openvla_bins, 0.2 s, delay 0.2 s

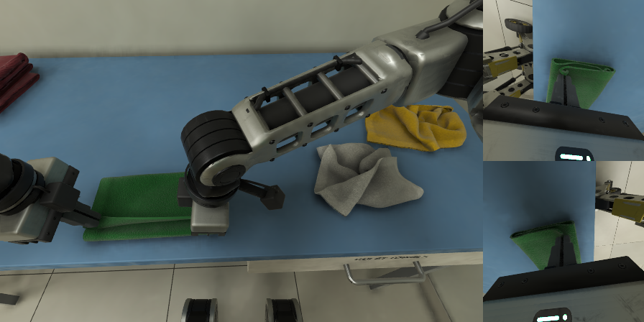R -62 96 396, -18 52 83, 4 85 -52, 3. L -270 104 390, 17 51 84, -4 -85 53, 2. Base. Head 0 52. Camera 1221, 0 -62 -79

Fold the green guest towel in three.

128 128 128 128 128 128 0 128 128 128 128 128 128 0 128 128 128 128 128
